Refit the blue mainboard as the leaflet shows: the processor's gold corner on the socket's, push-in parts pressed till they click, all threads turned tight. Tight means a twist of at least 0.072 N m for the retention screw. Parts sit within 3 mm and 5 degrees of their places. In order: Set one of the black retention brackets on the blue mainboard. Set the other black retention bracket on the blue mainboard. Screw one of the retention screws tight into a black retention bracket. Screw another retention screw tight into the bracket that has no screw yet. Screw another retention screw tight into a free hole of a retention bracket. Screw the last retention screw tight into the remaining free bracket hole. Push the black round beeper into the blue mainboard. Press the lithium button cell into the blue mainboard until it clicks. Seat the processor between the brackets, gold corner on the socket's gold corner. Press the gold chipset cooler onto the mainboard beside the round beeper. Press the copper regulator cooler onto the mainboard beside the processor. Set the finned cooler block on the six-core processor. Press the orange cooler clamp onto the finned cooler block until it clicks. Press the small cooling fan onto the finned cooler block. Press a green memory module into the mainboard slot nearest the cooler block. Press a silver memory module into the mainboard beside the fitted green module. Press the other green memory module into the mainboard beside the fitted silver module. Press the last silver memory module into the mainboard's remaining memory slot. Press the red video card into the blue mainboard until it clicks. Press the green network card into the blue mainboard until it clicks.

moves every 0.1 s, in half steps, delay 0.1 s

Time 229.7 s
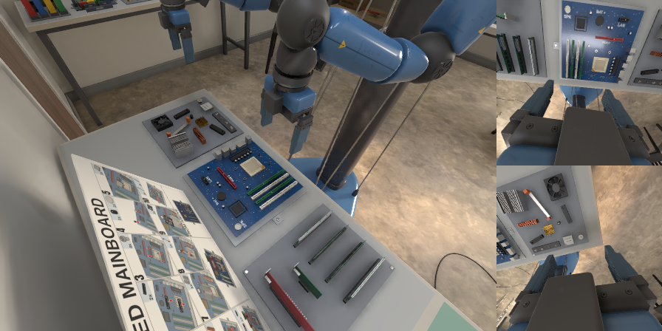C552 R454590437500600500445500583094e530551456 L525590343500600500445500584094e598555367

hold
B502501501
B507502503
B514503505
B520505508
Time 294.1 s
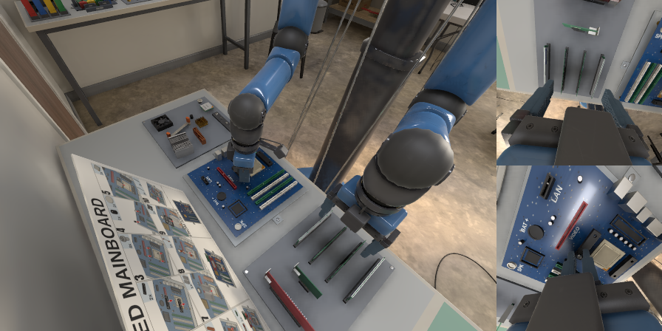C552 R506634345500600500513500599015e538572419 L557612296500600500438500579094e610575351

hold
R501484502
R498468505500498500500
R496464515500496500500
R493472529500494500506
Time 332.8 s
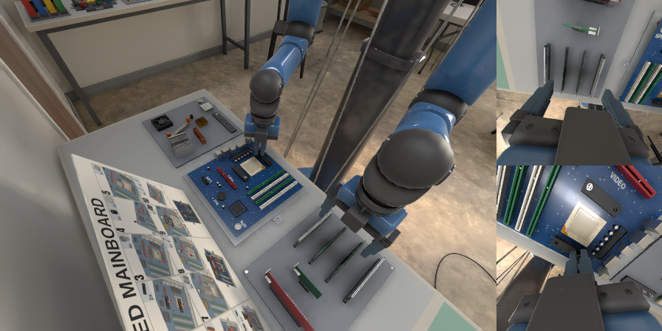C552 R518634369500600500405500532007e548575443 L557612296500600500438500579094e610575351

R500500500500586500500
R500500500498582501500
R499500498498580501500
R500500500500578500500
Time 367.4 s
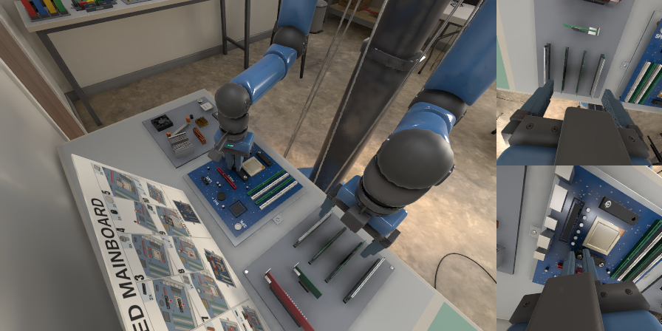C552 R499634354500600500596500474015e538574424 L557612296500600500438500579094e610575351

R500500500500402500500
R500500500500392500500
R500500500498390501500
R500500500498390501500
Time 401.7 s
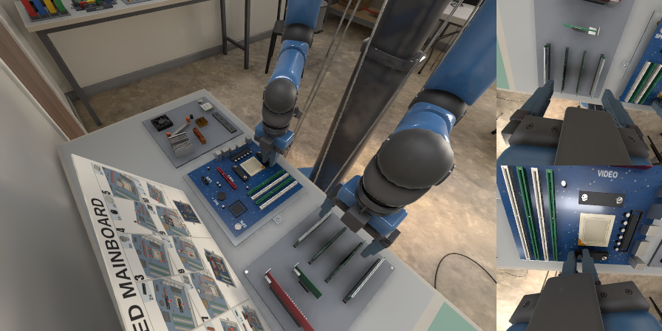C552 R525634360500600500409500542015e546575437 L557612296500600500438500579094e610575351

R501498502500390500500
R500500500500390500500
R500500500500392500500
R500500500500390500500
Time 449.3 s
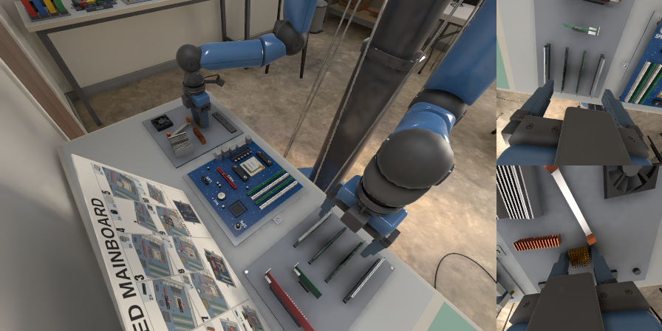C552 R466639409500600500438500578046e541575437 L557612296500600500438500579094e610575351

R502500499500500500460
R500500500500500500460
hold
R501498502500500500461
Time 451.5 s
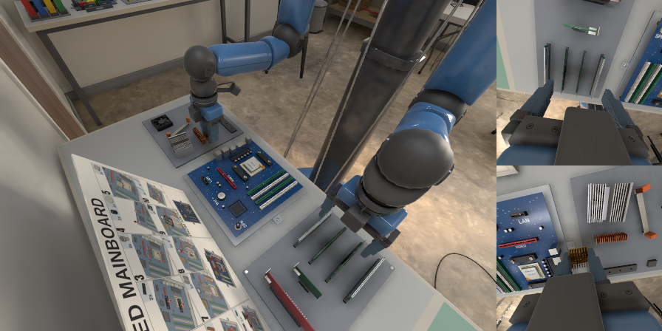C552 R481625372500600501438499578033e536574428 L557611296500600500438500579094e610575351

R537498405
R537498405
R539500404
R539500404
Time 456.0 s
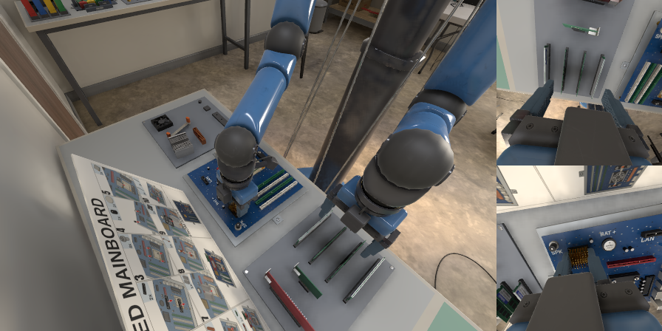C552 R501635321500600500438500578033e530562395 L557612296500600500438500579094e610575351

hold
hold
R500496500
R501484502
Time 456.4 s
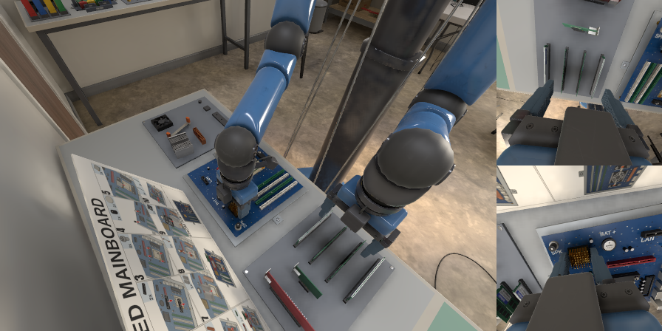C552 R501635321500600500438500578040e529562395 L557612296500600500438500579094e610575351

R502470504
R496462511
R488462523
R478476545500502500500
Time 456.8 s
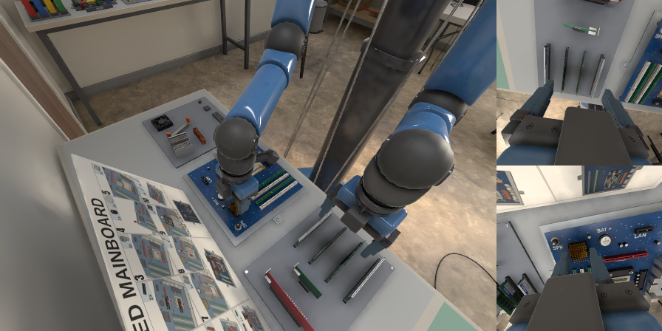C552 R500628323500600499438500578040e530564398 L557612296500600500438500579094e610575351

R468492567502502499540
R459500579502502499540
R457500585500502500540
R456500589500502500540
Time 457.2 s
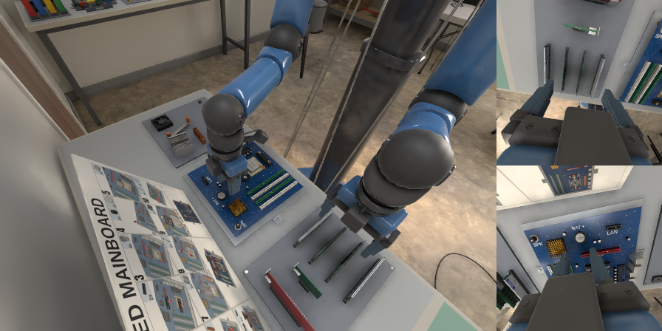C552 R494626335500600500439500579040e530568407 L557612296500600500438500579094e610575351

R456500589500502500528
R458500588501504502500
R457502587
R456502589502502499500
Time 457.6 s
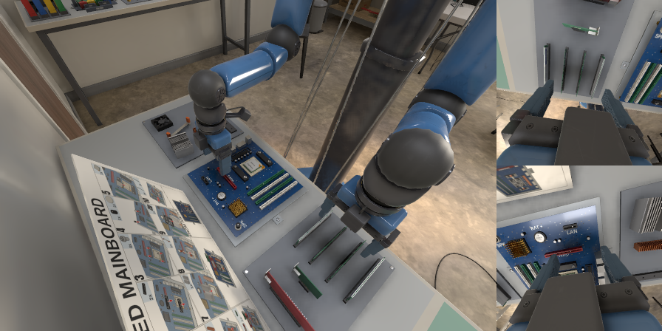C552 R485626355500600499441501580082e532572419 L557611296500600500438500579094e610575351

R456500589502502499500
R456500587
R457500587501502502500
R460500583501504502500
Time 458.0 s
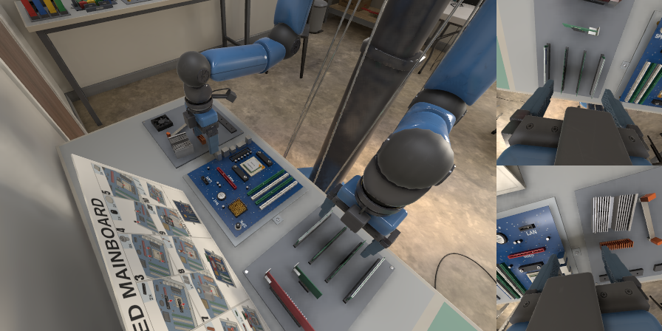C552 R474626377500600499442501581082e535574430 L557612296500600500438500579094e610575351

R464504573
R475518548
R485528526
R494528511
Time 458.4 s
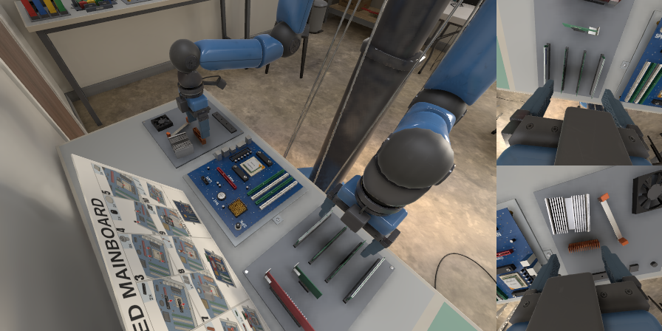C552 R467629390500600499443500582082e536574432 L557611296500600500438500579094e610575351

R499518503
R502508499
hold
R500500500
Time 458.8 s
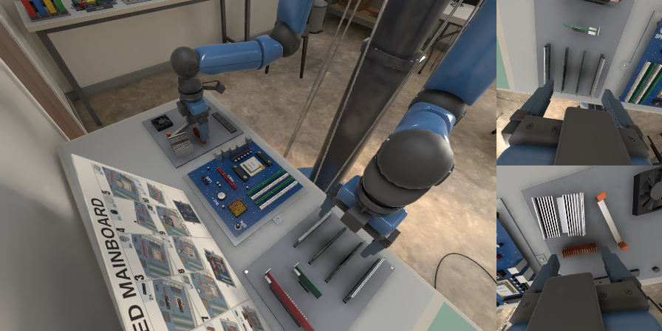C552 R467632391500600500443500582082e536574432 L557612296500600500438500579094e610575351

hold
hold
R500514500
R497526499499502498500
R498526501
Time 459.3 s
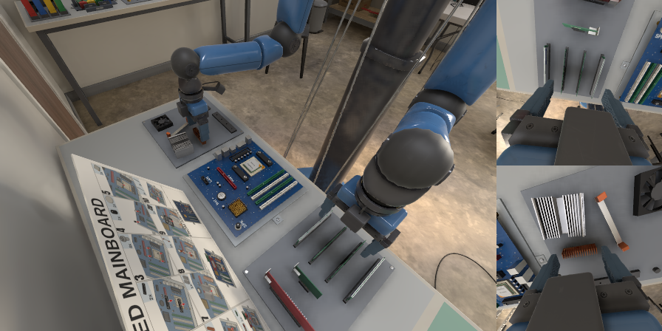C552 R467634391500600500443500582082e535574432 L557612296500600500438500579094e610575351

R500518500
hold
R500502500
R500500500500500500460
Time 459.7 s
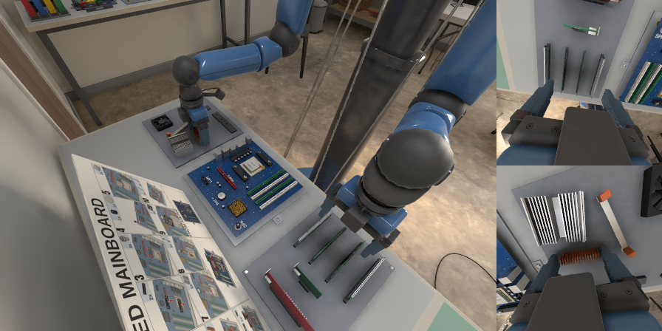C552 R467638391500600499444501583082e535574432 L557612296500600500438500579094e610575351

R500500500500500500460
R500500500500500500460
R500500500500500500460
R500500500500500500490
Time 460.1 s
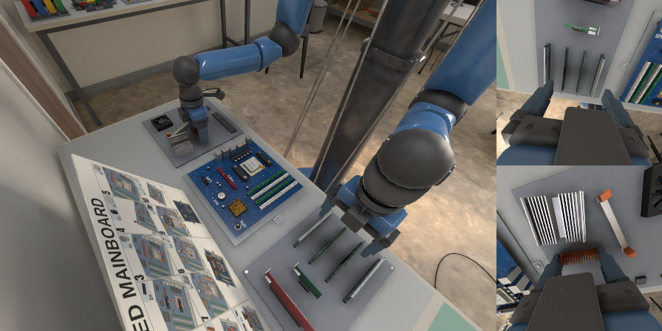C552 R467638391500600499444501583069e535574432 L557612296500600500438500579094e610575351

R500500500500500500490
R500500500500500500490
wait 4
R500482500
R502464499
R510446493
R519438489502502499500
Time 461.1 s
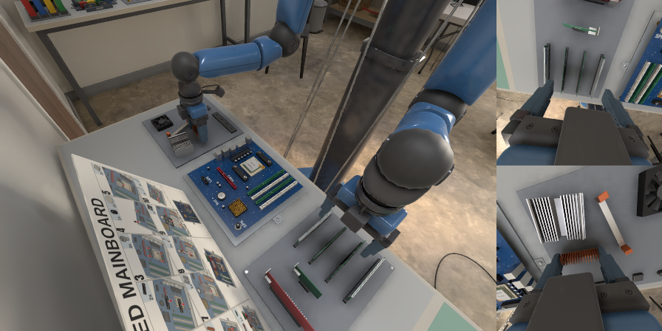C552 R467634391500600499444501583069e535574432 L557612296500600500438500579094e610575351

R521454488502514499500
R521476488500526500500
R519490489500534500500
R519494487500536500500
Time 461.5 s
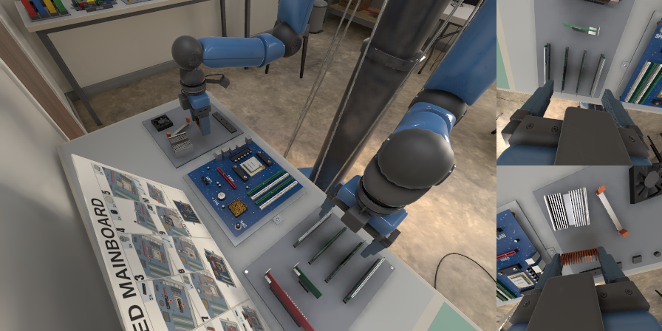C552 R472624388500600500456500590069e537575433 L557612296500600500438500579094e610575351

R522496486500538500500
R528498483500538500500
R531500482499538498500
R531500482499538498500
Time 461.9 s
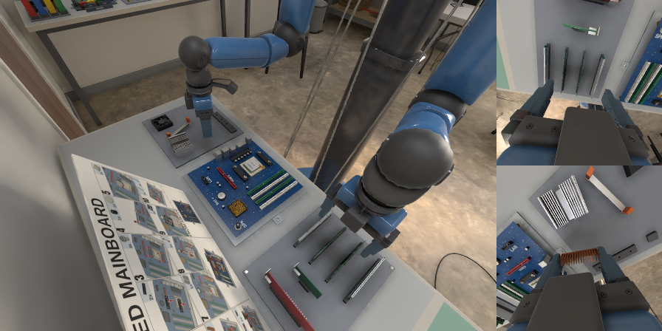C552 R476623385500600500480500598069e539575433 L557612296500600500438500579094e610575351

R531498482500538500500
R531498482500538500500
R531500482500538500500
R531500482500538500500
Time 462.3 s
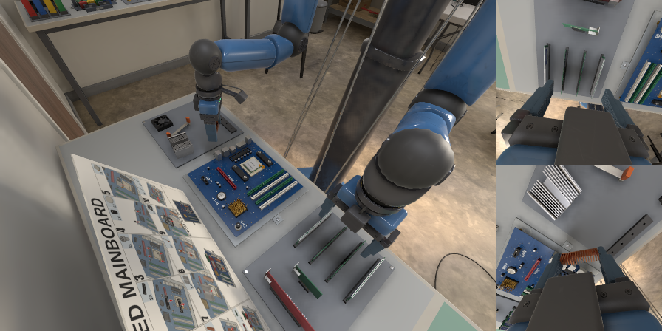C552 R484623380500600500512500599069e542575435 L557612296500600500438500579094e610575351

R533500481498538501500
R533500481498538501500
R531498480500538500500
R531498480499538498500
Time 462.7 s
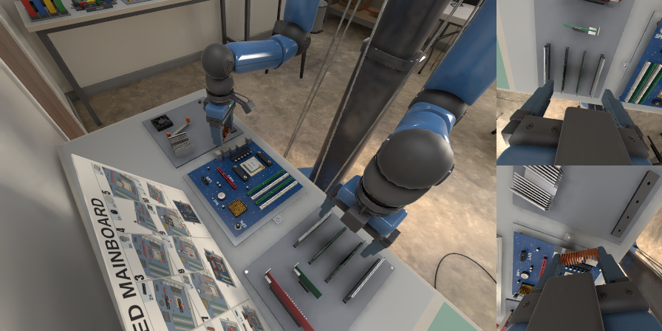C552 R491623376500600500541500591069e544575436 L557612296500600500438500579094e610575351

R531500482499538498500
R531500482500538500500
R529500483500538500500
R528502483500536500500
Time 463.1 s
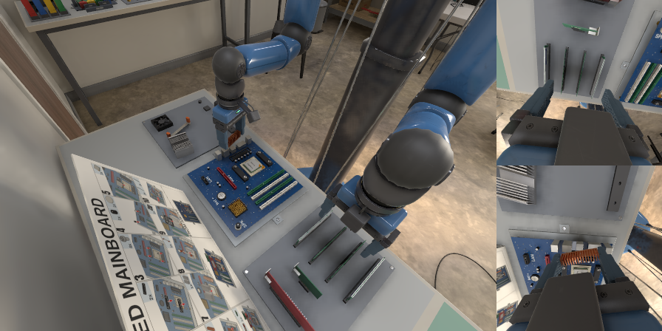C552 R498623372500600500565500576069e544575436 L557612296500600500438500579094e610575351

R523510488500528500500
R517520490499518498500
R511526495499510498500
R504526498
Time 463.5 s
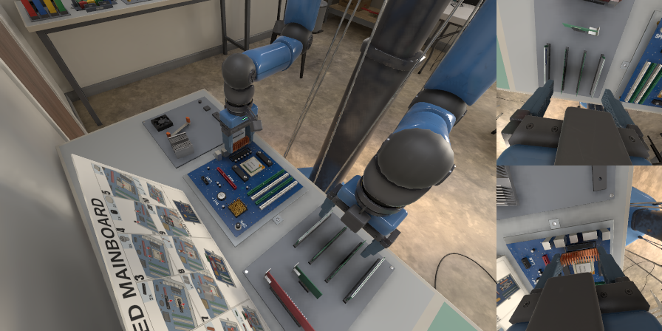C552 R502626369500600500578500563069e545575436 L557612296500600500438500579094e610575351

R500522500
R500516500
R500508500
hold
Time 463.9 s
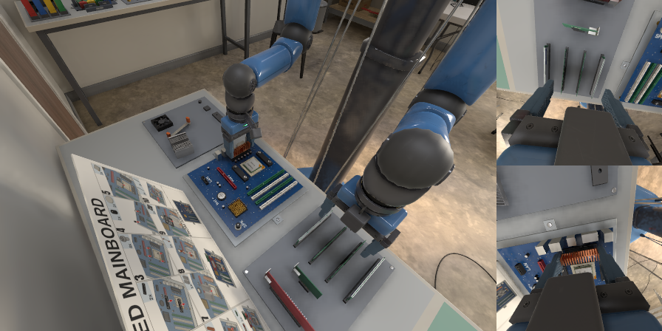C552 R502631369501600500579500562069e545575437 L557612296500600500438500579094e610575351

hold
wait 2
R498504501
R498510501501500502500
R501512502
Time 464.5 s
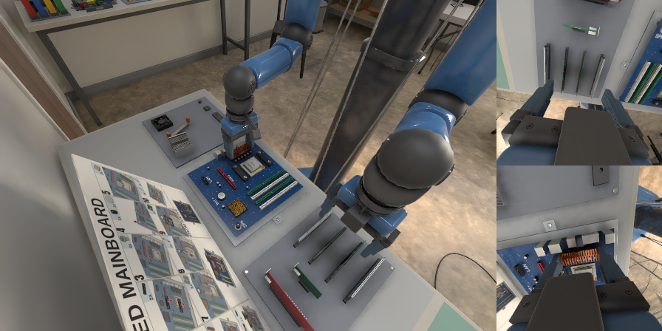C552 R502632369500600500579500562069e545575437 L557612296500600500438500579094e610575351

R501510502
R500512500
R500516500
R501522502
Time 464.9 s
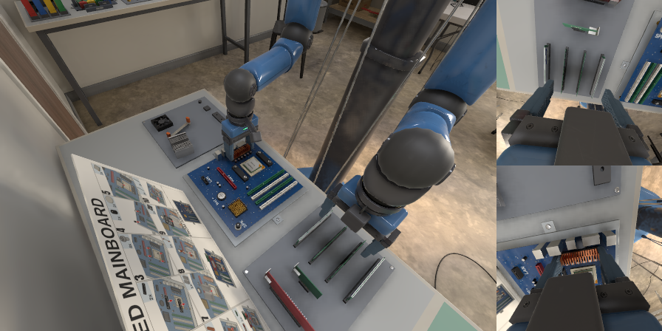C552 R502634369499600500579500562069e545575437 L558611296500600500438500579094e610575351

R499526503
R499526503
hold
hold
R499516503
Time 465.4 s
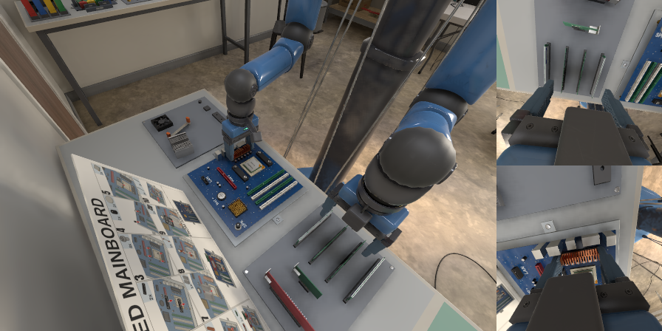C552 R502634369499600500579501562069e545575437 L558611296500600500438500579094e610575351

R499508503
R500500500
R500496500
hold
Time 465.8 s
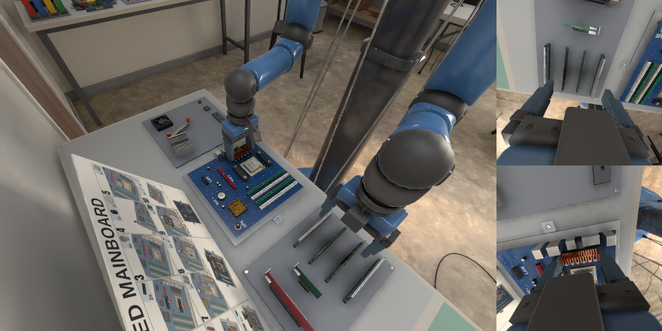C552 R502634369499600500579500562069e545575437 L557612296500600500438500579094e610575351

hold
hold
hold
R500500500500500500500
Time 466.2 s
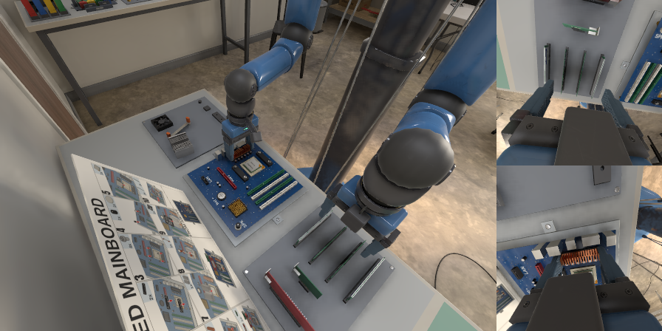C552 R502634369499600500579500562069e545575437 L557611296500600500438500579094e610575351

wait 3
R500500500500500500510
R500500500500500500507
hold
hold
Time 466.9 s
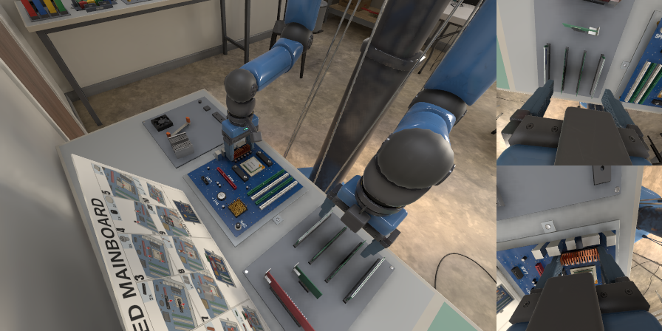C552 R502634369499600500579501562074e545575437 L557611296500600500438500579094e610575351

hold
hold
R500492500
R500474500
R494458501
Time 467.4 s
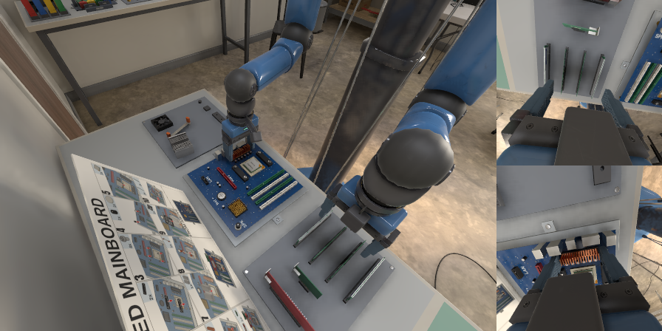C552 R502633369499600500579501562076e545575437 L557612296500600500438500579094e610575351

R477450503
R456456509502504499494
R429476514502508499500
R411494515500510500500
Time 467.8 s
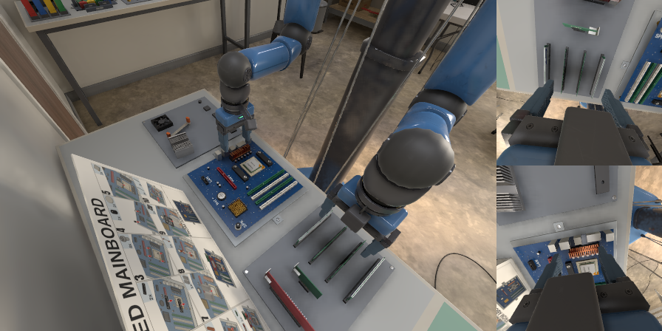C552 R497624370500600500579500561070e543575435 L557611296500600500438500579094e610575351

R404500516500510500500
R404500514500508500500
R404500516500508500500
R407500517501510502500
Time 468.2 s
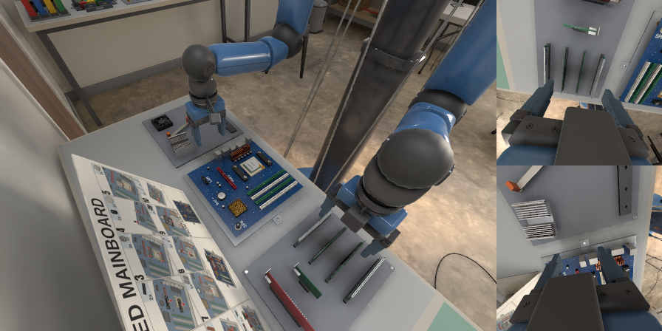C552 R474623374501600500584500555070e532573426 L557611296500600500438500579094e610575351

R411498515501510502500
R424504512501508502500
R449516509
R474524505500502500500
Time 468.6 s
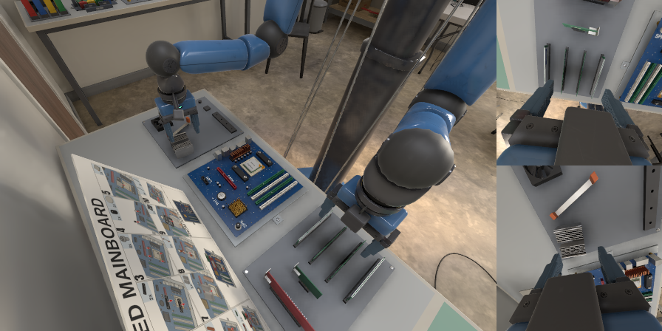C552 R458623377500600500587500549070e523571422 L557611296500600500438500579094e610575351

R492522501
R500516500
hold
hold
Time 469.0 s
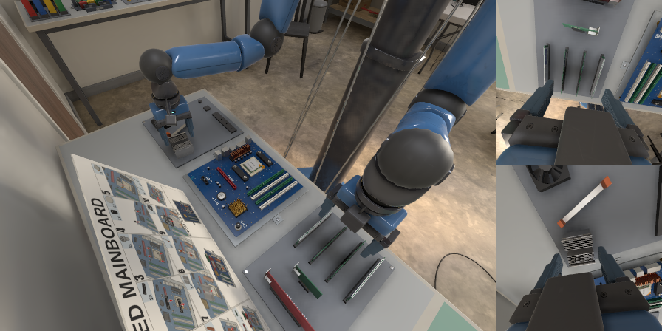C552 R454628378501600500587499548070e521570422 L557612296500600500438500579094e610575351

hold
hold
hold
R498510501
R499522503
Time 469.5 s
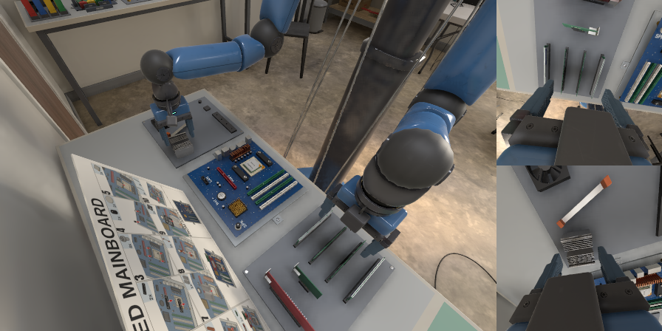C552 R454629378500600500587500548070e520570422 L557612296500600500438500579094e610575351

R501526502
R500526500
R500522500
R500514500
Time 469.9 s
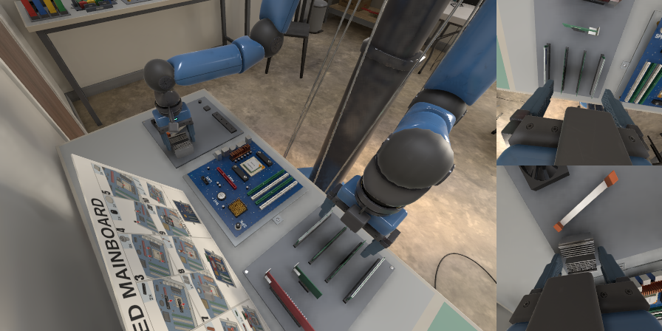C552 R454635378500600500587500548070e520570422 L557612296500600500438500579094e610575351

hold
R500500500
R500500500501500502460
R500500500501500502460
